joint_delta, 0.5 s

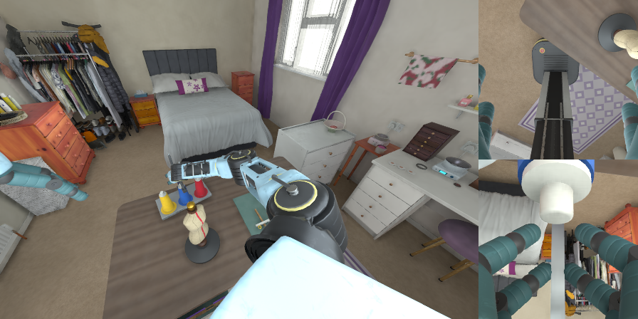R joints 59 43 -80 57 30 -39 -20, 690 -421 160, 64 -31 -70, 43 90 -1, 26, tips 19 -21 131, 19 21 131, -19 11 129, -19 -12 129. L joints 128 6 -100 73 -53 97 -25, 452 -14 547, 0 0 -100, 0 -100 0, 112, tips 19 66 131, 19 -66 131, -19 -66 131, -19 66 131. Torso joints 930. Base. Head -60 39. Camera 110 -64 772, 38 -67 -64, -87 -50 1

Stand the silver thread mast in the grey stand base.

R489482500469490519506501i500500500m500485492r500516492 B500500500 E500500
